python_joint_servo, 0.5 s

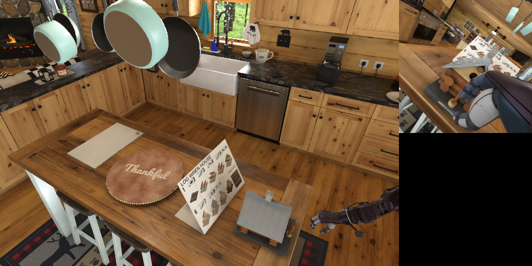R joints 2 21 -26 117 -17 -68 53, 473 -143 1052, 31 2 -95, 91 -28 30, 23, tips 13 21 104, 20 57 105, 5 57 105, -8 34 55, -18 33 49. Torso joints 914. Base. Camera 928 557 2043, 7 -81 -58, -100 -7 -1
arm.servo_j([0.036, 0.374, -0.446, 2.046, -0.289, -1.190, 0.919])
arm.gripper.move(0.023)
arm.move_thumb(0.013, 0.021, 0.104)
arm.move_index(0.020, 0.057, 0.105)
arm.move_middle(0.005, 0.057, 0.105)
arm.move_ring(-0.008, 0.034, 0.055)
arm.move_little(-0.018, 0.033, 0.049)
torso.move(0.914)
base.move(0.000, 0.000, 0.000)

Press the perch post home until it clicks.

arm.servo_j([0.218, 0.379, -0.410, 1.750, -0.166, -1.033, 0.876])
arm.gripper.move(0.027)
arm.move_thumb(0.013, 0.019, 0.105)
arm.move_index(0.020, 0.059, 0.106)
arm.move_middle(0.005, 0.059, 0.106)
arm.move_ring(-0.008, 0.034, 0.056)
arm.move_little(-0.018, 0.032, 0.049)
